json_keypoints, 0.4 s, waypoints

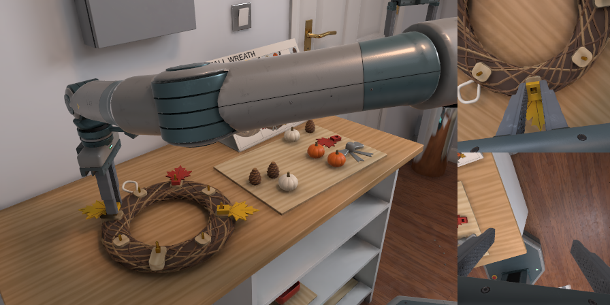R 512 -288 281, -1 0 -100, -34 -94 0, 128. L 577 693 66, 0 0 -100, -81 59 0, 21. Base. Camera -156 850 576, 73 -48 -49, -57 -82 -5
{"right": {"points": [513.2, -287.4, 400.5, 537.6, -218.2, 280.2, 487.3, -357.4, 280.9]}, "left": {"points": [577.8, 692.8, 186.1, 560.6, 704.8, 66.2, 594.1, 680.5, 66.1]}, "base": [0.0, 0.0, 0.000]}

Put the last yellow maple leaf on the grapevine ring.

{"right": {"points": [512.6, -288.2, 400.6, 536.7, -217.9, 280.8, 487.7, -357.6, 280.4]}, "left": {"points": [577.2, 693.6, 171.8, 568.9, 698.9, 51.8, 585.5, 687.1, 51.8]}, "base": [0.1, 0.3, -0.001]}
